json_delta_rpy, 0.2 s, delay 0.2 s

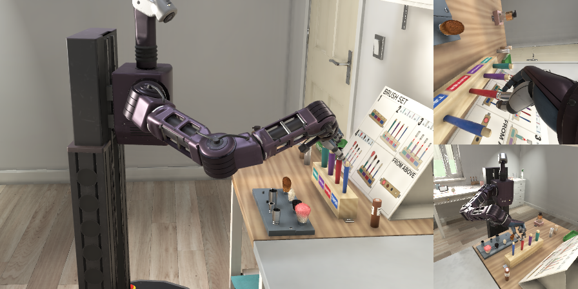R 605 -167 144, 62 17 -77, -22 97 4, 12, tips 11 22 104, 13 56 106, 5 37 55, -9 35 48, -18 34 44. Base. Camera 351 -1564 637, -5 95 -32, 100 6 1

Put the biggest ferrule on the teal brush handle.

{"arm": {"position": {"x": -6.0, "y": -1.9, "z": 6.1}, "grip": 0.20, "thumb": {"thumb_x": 0.5, "thumb_y": -1.7, "thumb_z": 0.0}, "index": {"index_x": 0.0, "index_y": 1.8, "index_z": 0.0}, "ring": {"ring_x": 0.1, "ring_y": -0.8, "ring_z": 1.4}, "little": {"little_x": 0.2, "little_y": 0.2, "little_z": 1.5}}}
